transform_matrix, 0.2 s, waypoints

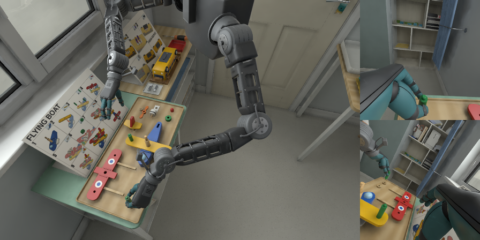R 547 124 167, 17 28 -94, 67 67 32, 96, tips 15 -12 123, 23 106 124, 6 106 125, -10 41 66. L 611 505 86, 56 -31 -77, -49 -87 0, 5, tips 16 -32 124, 16 -59 125, 7 -45 62, -10 -43 56. Base. Camera 500 781 867, -23 -55 -81, -91 42 -3
right matrix: -0.719 0.675 0.166 0.547 0.690 0.665 0.285 0.124 0.082 0.319 -0.944 0.167; gripper: 0.096; thumb: 0.015 -0.012 0.123; index: 0.023 0.106 0.124; middle: 0.006 0.106 0.125; ring: -0.010 0.041 0.066
left matrix: 0.669 -0.489 0.559 0.611 -0.377 -0.872 -0.311 0.505 0.640 -0.003 -0.768 0.086; gripper: 0.005; thumb: 0.016 -0.032 0.124; index: 0.016 -0.059 0.125; middle: 0.007 -0.045 0.062; ring: -0.010 -0.043 0.056
base: 0.000 0.000 0.000

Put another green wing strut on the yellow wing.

right matrix: -0.713 0.681 0.167 0.547 0.695 0.657 0.293 0.125 0.089 0.325 -0.941 0.167; middle: 0.005 0.106 0.125; ring: -0.010 0.040 0.067
left matrix: 0.542 -0.706 0.456 0.559 -0.544 -0.709 -0.449 0.464 0.640 -0.005 -0.768 0.096; gripper: 0.000; thumb: 0.016 -0.042 0.121; index: 0.018 -0.049 0.122
